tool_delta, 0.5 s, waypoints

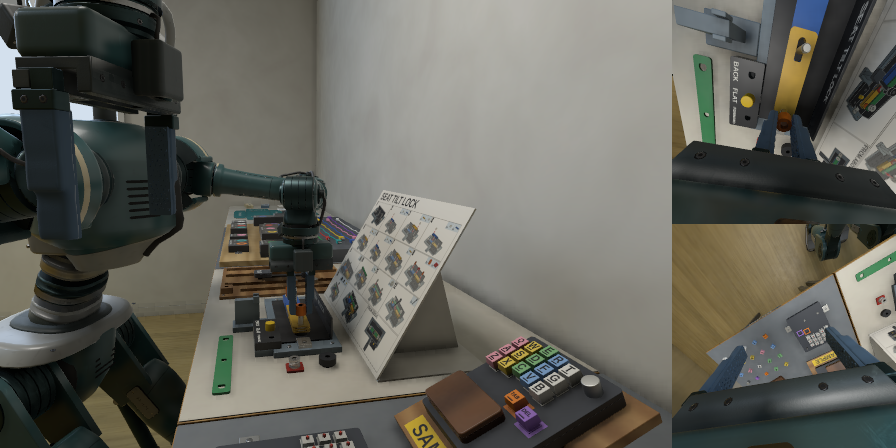R -157 35 304, 0 100 0, 9 0 100, 110. L -63 264 741, 0 100 -1, 98 0 22, 19. Base. Camera 332, 0 15 99, 100 -1 0

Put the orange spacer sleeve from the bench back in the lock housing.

L501499517500500500513
